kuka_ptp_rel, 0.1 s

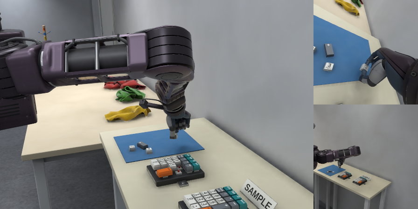R joints 101 44 -125 109 63 -29 40, 502 -95 43, 0 0 -100, 74 67 0, 6, tips 15 25 91, 15 51 92, 6 38 53, -8 35 48, -18 34 43. Torso joints 671. Base. Camera -20 -859 428, 50 82 -29, 85 -53 -4

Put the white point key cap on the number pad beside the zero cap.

PTP_REL {A1 -0.14, A2 1.47, A3 0.41, A4 -0.89, A5 13.11, A6 0.08, A7 -17.81}
GRIP(0.0)
SET_torso({t1 -1.1})
